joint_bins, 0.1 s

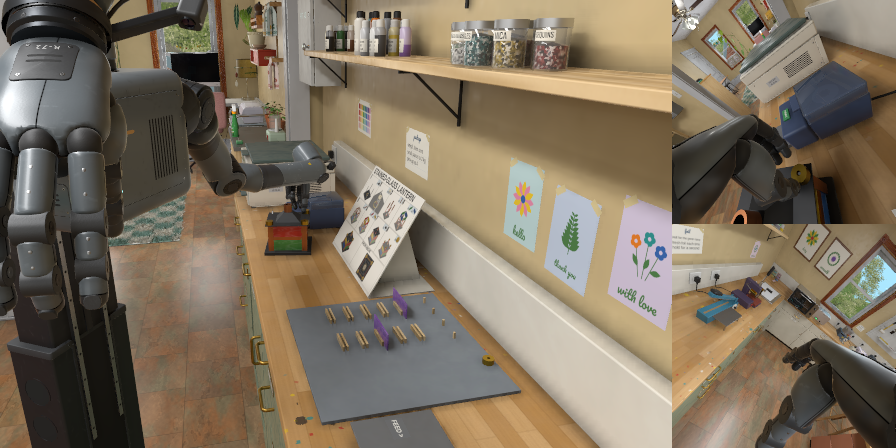R joints 61 114 -43 97 -100 91 -117, 480 -501 529, -1 0 -100, 50 -87 -1, 96, tips 17 -13 122, 29 106 123, 6 107 125, -18 107 121. L joints -14 41 53 58 -1 -75 78, 52 849 125, 0 1 -100, 71 -71 0, 31, tips 17 -21 124, 25 -68 124, 6 -68 125, -13 -40 66. Torso joints 848. Base. Camera 741 -762 660, -31 89 -32, 94 33 0

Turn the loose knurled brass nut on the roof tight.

128 128 128 128 128 128 128 255 128 128 128 128 128 128 128 128 128 128 128 128 129 131 128 122 129 131 127 67 128 127 128 128 128 128 128 128 128 128 128 128 128 128 128 128
